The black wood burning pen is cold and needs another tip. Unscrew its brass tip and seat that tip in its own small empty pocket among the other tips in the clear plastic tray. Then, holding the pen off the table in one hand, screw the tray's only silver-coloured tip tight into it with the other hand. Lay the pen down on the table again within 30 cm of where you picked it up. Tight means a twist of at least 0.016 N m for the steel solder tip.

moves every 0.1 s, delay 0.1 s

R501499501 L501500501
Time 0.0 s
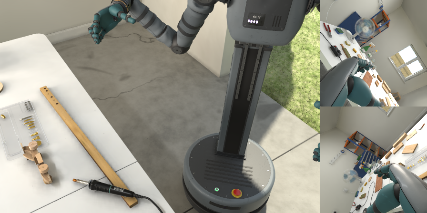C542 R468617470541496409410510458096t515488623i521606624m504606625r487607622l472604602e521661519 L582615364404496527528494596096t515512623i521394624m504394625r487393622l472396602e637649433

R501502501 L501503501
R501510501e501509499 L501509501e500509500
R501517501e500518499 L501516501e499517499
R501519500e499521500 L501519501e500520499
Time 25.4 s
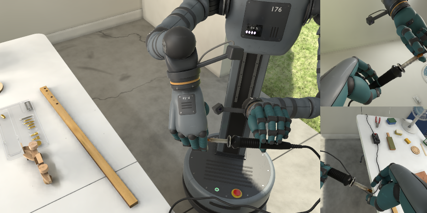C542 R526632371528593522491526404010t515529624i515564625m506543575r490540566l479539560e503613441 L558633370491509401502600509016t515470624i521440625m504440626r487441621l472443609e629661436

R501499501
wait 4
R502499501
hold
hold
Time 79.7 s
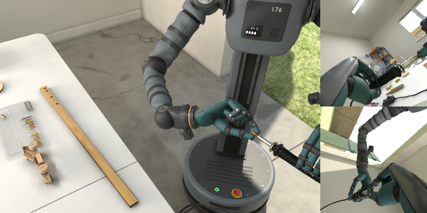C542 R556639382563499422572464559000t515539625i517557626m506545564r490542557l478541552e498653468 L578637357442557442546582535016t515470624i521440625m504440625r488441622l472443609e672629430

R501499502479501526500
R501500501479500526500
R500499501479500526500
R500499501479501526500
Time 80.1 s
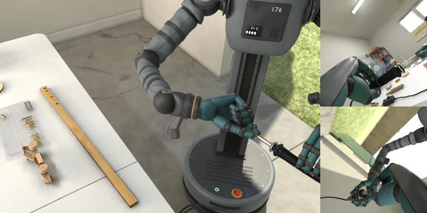C542 R556639382563499422577515562000t516539625i517556626m506545564r490543557l478541552e492646466 L578637357442557442546582535016t515470624i521440625m504440625r488441622l472443609e672629430

R500499501479501526500
R500499501479500525500
R500500501480500526500
R500500501480501526500
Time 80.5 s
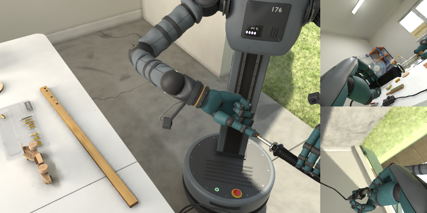C542 R556639382563498422562562549000t516539625i517556626m506545564r490543557l478541552e487639466 L578637357442557442546582535016t515470624i521440625m504440625r488441622l472443609e672629430

R500499501479501526500
R500500502479500526500
R500500501479500526500
R500500501479501526500
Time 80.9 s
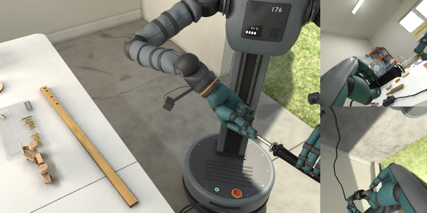C542 R556639382563499423526595519000t516539625i517556626m506545564r490543557l478541552e484632467 L578637357442557442546582535016t515470624i521440625m504440625r488441622l472443609e672629430

R500500501481501524500
R500500501483500521500
R500499501486500516500
R500499501490501512500
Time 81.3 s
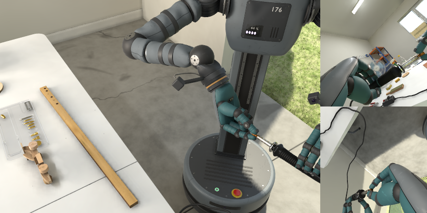C542 R556639383563498423494600493000t516539625i517556626m506545564r490543557l478541552e484631466 L578637357442557442546582535015t515470624i521440625m504440625r488441622l472443609e672629430

hold
R500499501499500502500
hold
hold
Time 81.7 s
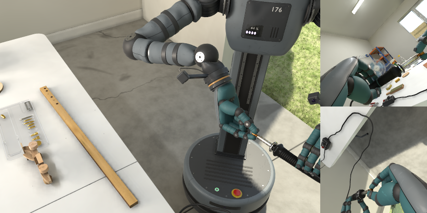C542 R556639383563499422488599489000t516539625i517556626m506545564r490543557l478541552e484631466 L578637357442557442546582535015t515470624i521440625m504440625r488441622l472443609e672629430

hold
hold
R500500501
R500501501
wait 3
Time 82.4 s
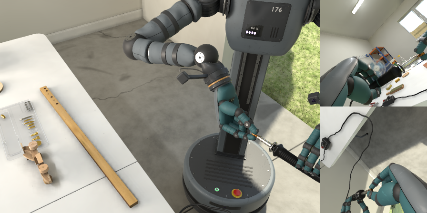C542 R556640382563499422488599489000t516539625i517556626m506545564r490543557l478541552e484632466 L578637357442557442546582535016t515470624i521440625m504440625r488441622l472443609e672629430

hold
hold
R499499502
hold
hold
R500500502
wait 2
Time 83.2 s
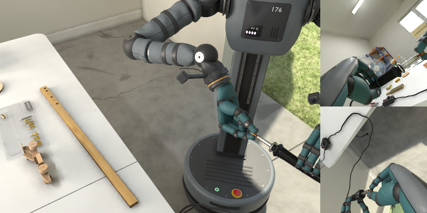C542 R556640383563499422488599489000t516539625i517556626m506545564r490543557l478541552e484631466 L578637357442557442546582535016t515470624i521440625m504440625r488441622l472443609e672629430

R499499503
R497499505
R495500508
R493500510
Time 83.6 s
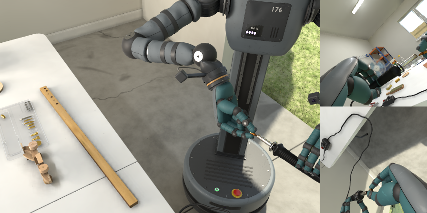C542 R555639384563499422488599489000t516539625i517557626m506545564r490543557l478541552e483631467 L578637357442557442546582535015t515470624i521439625m504440625r488441622l472443609e672629430

R491500512
R489499513500501499500
R483498512505503497500
R475496512510506494500
